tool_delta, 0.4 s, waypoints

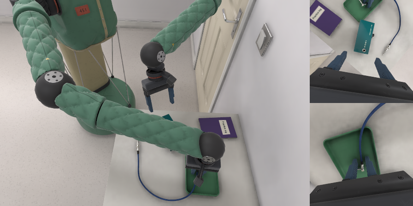R 172 789 283, 0 100 0, -99 0 14, 24. L 35 674 513, 17 93 -33, -89 0 -45, 84. Camera 808, 1 79 61, 100 -1 0

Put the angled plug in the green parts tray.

R500500462500500500500 L500500500
